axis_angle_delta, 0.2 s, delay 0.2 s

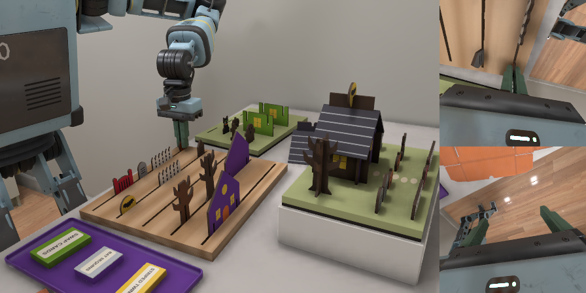R 310 -507 1057, 0 0 -100, 0 -100 0, 110. L 297 295 840, 0 0 -100, -97 -23 0, 4. Base. Camera 1026 -334 1235, -63 67 -40, 74 67 -5

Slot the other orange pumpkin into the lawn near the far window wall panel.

left position: -0.1 0.2 1.7; rotation: -0.01 0.06 1.00 0.7; gripper: 0.0
base: 0.0 0.0 0.0
